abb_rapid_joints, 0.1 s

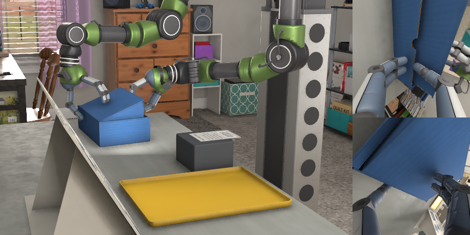R joints -11 29 64 2 -85 -129, 593 -44 86, -38 47 -80, -67 46 59, 84, tips 0 -50 146, 12 53 146, -12 49 147. L joints -61 -8 91 -92 -60 -82, 451 -58 77, 74 -1 -67, 67 0 74, 12, tips 0 13 144, 12 -16 147, -12 -17 147. Torso joints 670. Base. Camera 1028 1551 454, -40 -88 -24, -91 41 1
T_ROB_R: MoveAbsJ [-10.8,29.2,64.2,2.2,-85.0,-128.9], vmax, fine, tool0;
T_ROB_R: g_MoveTo 84.2;
T_ROB_R: Set_thumb [0.0,-50.4,145.6];
T_ROB_R: Set_index [11.5,52.5,146.2];
T_ROB_R: Set_middle [-11.5,49.2,146.8];
T_ROB_L: MoveAbsJ [-60.6,-8.2,90.7,-92.2,-60.3,-82.3], vmax, fine, tool0;
T_ROB_L: g_MoveTo 12.5;
T_ROB_L: Set_thumb [0.0,12.8,143.9];
T_ROB_L: Set_index [11.5,-16.5,146.8];
T_ROB_L: Set_middle [-11.5,-17.0,147.0];
Set_torso [670.0];
Set_base [0.0,0.0,0.0];

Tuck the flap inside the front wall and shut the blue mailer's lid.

T_ROB_R: MoveAbsJ [-11.2,28.5,65.2,1.2,-84.4,-129.6], vmax, fine, tool0;
T_ROB_R: g_MoveTo 81.0;
T_ROB_R: Set_thumb [0.0,-49.7,145.6];
T_ROB_R: Set_index [11.5,44.5,147.2];
T_ROB_R: Set_middle [-11.5,49.6,146.7];
T_ROB_L: MoveAbsJ [-64.0,-10.7,95.9,-88.4,-64.3,-84.0], vmax, fine, tool0;
T_ROB_L: g_MoveTo 29.1;
T_ROB_L: Set_thumb [0.0,28.8,146.9];
T_ROB_L: Set_index [11.5,-23.5,146.8];
T_ROB_L: Set_middle [-11.5,-23.0,147.0];
Set_base [0.1,0.0,0.0];
